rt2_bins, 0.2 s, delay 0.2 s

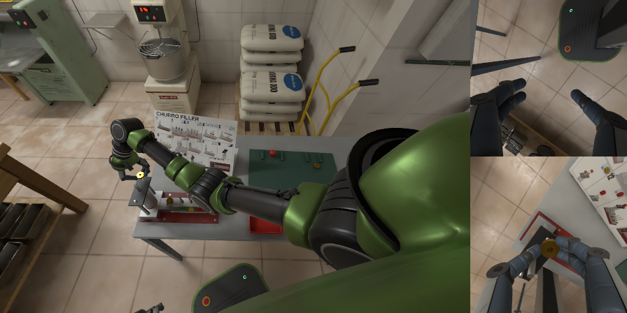R 631 124 1044, 3 -6 -100, 22 -97 6, 20, tips 0 -18 145, 12 18 146, -12 19 146. L 139 217 892, 27 -2 -96, -96 7 -27, 70, tips 0 44 145, 12 -43 147, -12 -43 147. Base. Head -28 54. Camera 97 -33 1731, 51 -27 -81, -47 -88 0

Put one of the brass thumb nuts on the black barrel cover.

0 128 128 128 128 128 128 245 128 128 128 128 128 128 128 128 128 128 128 128 128 128 128 113 128 128 128 128 128 128 128 128 128 128 128 128 128 128
